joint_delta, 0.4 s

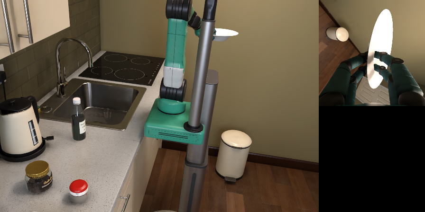R joints 94 -14 127 -71 30 83, -87 -409 550, -52 -70 -49, -24 -43 87, 0, tips 19 -6 146, 18 7 146, -18 7 147, -18 -7 147. Torso joints 823. Camera -58 1290 953, 12 -88 -47, -98 -17 7

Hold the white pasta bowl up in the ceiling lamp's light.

R551501460492677592500t500520489i501460467m501460469r501537476
